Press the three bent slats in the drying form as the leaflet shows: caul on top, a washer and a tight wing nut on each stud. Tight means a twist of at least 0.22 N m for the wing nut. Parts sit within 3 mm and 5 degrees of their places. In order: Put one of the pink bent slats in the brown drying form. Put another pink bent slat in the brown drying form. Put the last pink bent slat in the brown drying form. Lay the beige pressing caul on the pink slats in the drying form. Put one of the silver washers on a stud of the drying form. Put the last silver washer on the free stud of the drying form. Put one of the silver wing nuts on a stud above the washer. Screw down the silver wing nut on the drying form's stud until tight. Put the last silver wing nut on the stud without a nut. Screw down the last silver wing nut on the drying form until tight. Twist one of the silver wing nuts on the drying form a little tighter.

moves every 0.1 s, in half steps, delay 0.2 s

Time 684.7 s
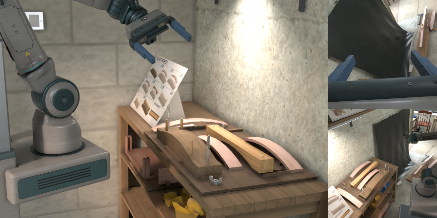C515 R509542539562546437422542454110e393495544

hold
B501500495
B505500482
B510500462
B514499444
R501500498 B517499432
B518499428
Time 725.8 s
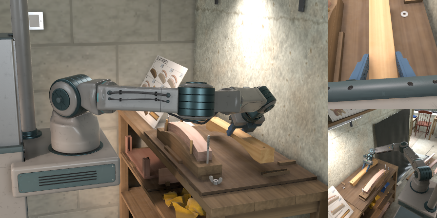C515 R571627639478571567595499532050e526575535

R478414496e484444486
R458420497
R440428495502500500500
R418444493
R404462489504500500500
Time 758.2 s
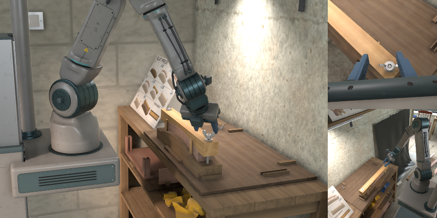C515 R539613593527574562592500461053e477495556

R462500483500494502500
R458500503500494502500
R460500517500494500500
R468500531500492500500
R483500540500492500500
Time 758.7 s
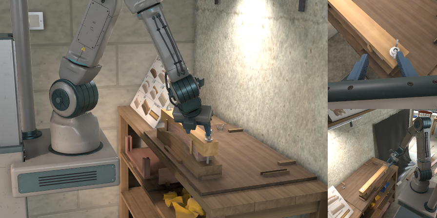C515 R531613588524574563594500465055e474494555

R501502544500492502500
R515504540500492502500
R528504530500492502500
R538504517500492500500
R542500495500492500500
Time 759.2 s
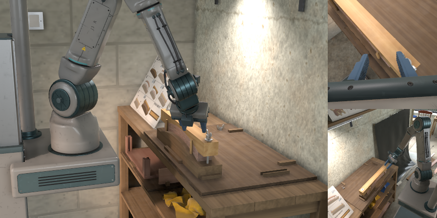C515 R530613596520574564596500471054e473494558

R538500481500492500500
R530500468500494500500
R517502458500494498500
R497502452500494500500
R483502454500494500500
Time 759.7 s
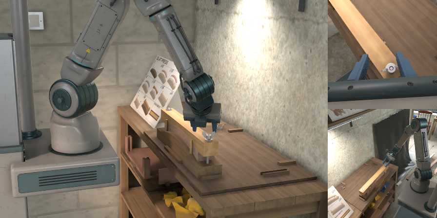C515 R538613594515574565597500477053e480497556

R470502466500496500500
R460500485500494500500
R458500505500494500500
R462500517500492500500
R471500532500492500500
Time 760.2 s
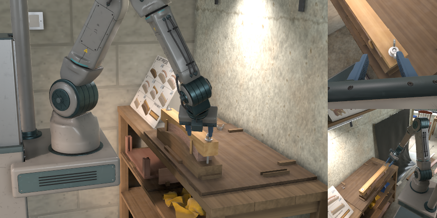C515 R532613586512574566598500482055e478497553

R483502540500492502500
R501502542500492502500
R515504540500492502500
R529506534500492502500
R538504517500492500500
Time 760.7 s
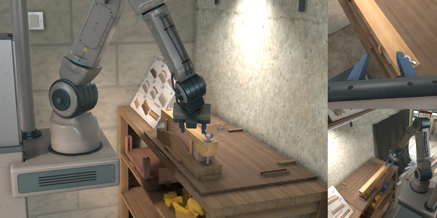C515 R529613594508574567599500488054e477496556

R542500493500492500500
R538500479500492500500
R529500466500494500500
R515502458500494500500e510510476
R499502454498494500500
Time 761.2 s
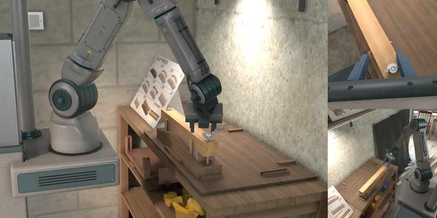C515 R537613594504574567600500494053e483498555

R485502456498494500500
R470502470500494500500
R460500485500494500500
R456500503500494500500
R460500517500494500500
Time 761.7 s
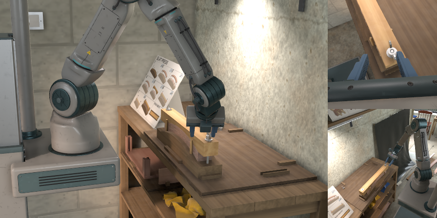C515 R534614585500574567600500500054e483499551

R471500532500492500500
R485502538500492502500
R503502542500492502500
R515504542500492502500
R531504531500492502500
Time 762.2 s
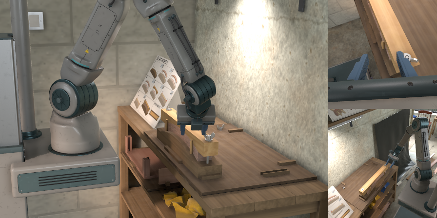C515 R528613589498574567600499504054e480497553

R540502513500492500500
R542500493500492500500
R540500481500492500500
R530502468500494500500
R515504458500494500500
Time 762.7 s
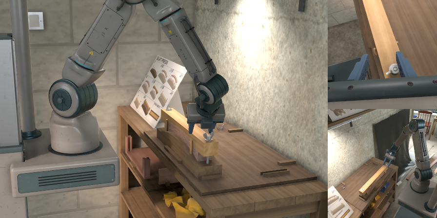C515 R535613593492574567599500512053e486500554

R499504456500494500500
R483502458500494500500
R468500470500494500500
R460498485500494500500
R458500503500494500500
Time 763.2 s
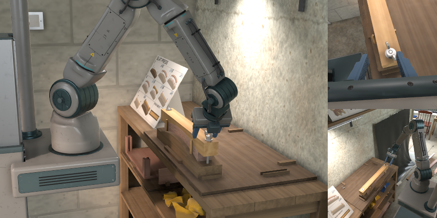C515 R536614584489574566599500517054e488502551

R460500519500494500500
R471502532500492502500
R485502538498492502500
R505502540498492502500
R515504538500492502500
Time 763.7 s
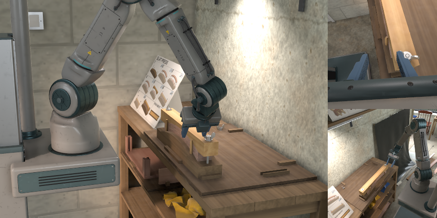C515 R528614586486574566598499522054e484500552

R518502522500494500500
hold
hold
hold
hold
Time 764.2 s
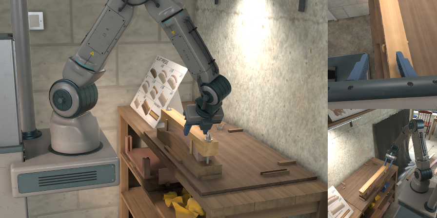C515 R529614592482574565597500526053e487501554

R502482504
R506464512500502500503
R515462544502506500503
R523476576502510500494
R532490602502512500500
R534494610502514500500
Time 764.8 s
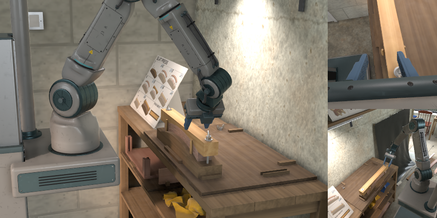C515 R531609595483574565597500525056e484499557

R534498614502516500500e518506528
R534500612502516498497
R534500611502516498507
R536500613502516500500
R536498613502516500500
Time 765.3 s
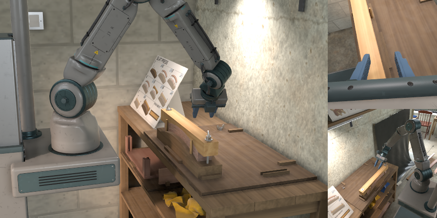C515 R538608622491573567599500513047e488500565

R536500613502516500497
R534498611502518498500
R534500611502520498500
R536498611502524498500
R538500611502530500495
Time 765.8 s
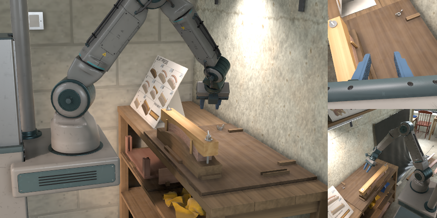C515 R547608650500573569600501500044e494504576

R538498607504534500500
R536500601504538498500
R533498589504540498500
R531498580502540498496
R529498568504540498500
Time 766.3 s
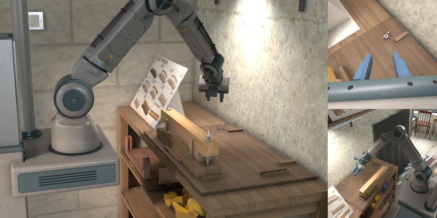C515 R556607677517571568597501475039e498509590

R527500560504542496500
R525502552502542498500
R523504550502540498497
R521510552502538496500
R523524544502538496500e513538548
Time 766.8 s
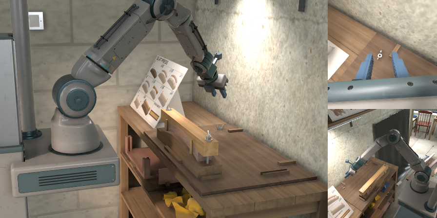C515 R562608694540569560582501443035e498513603

R521538542502536498500e511548556
R515554544502532498500e513556560
R513572532502526498500
R512580522502518496503
R506582512502512498500
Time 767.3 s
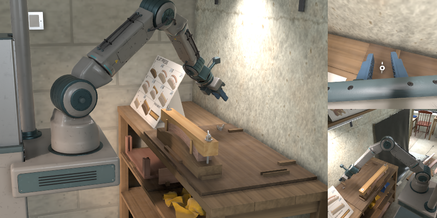C515 R567615706558568545561501421032e499523617

R502578508
R500562502500502500495
R500544500
R500522500
hold
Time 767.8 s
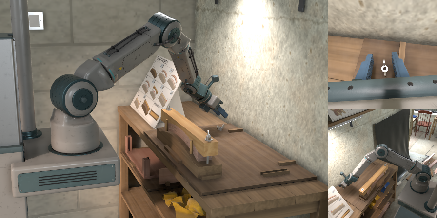C515 R568635709563567540553501415030e505537626

hold
hold
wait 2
R498514496
R496530494
R498538494
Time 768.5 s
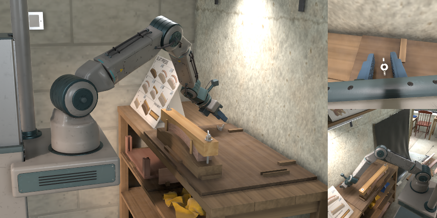C515 R568637709563567540553501415030e505539626

R498534498
R500530500
R500526500500498500500
hold
R500504498
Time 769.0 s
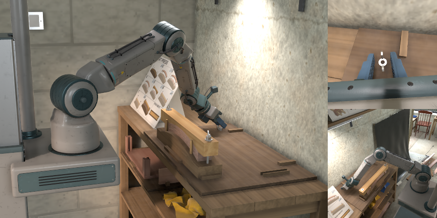C515 R568645708563567540553501415030e508544627

hold
R500500500500500500469
R500500500
hold
hold
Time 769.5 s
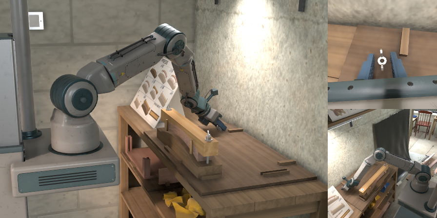C515 R568647708562567540554501416026e509546627

R500498500
R498482498
R494464498498498502500
R480450490496488504500
R464450483494478508500
R450456475492470512500
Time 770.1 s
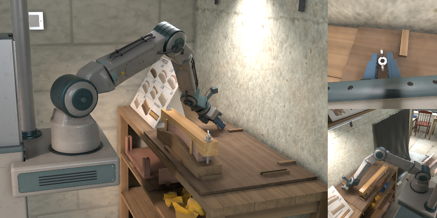C515 R568644708562568540554501416016e508543626

R444464473490466512500
R440472473488464512500
R440474471488464512500
R440470471488464510500
R440468469490464508500
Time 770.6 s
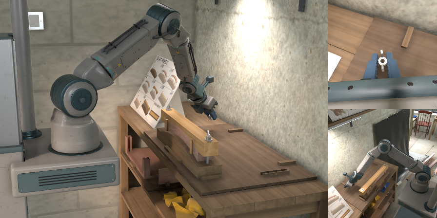C515 R556634702545575548573500432016e503527618

R438468469492462506500
R437470467494462504500
R438470469498462500500
R436468471502462500500
R438468469508462500500
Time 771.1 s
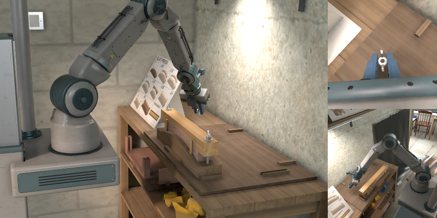C515 R540626695524581554591501458016e492514615

R440466471510462500500
R444468473514464498500
R444468475516464500500
R446470475516466500500
R448472477514468502500
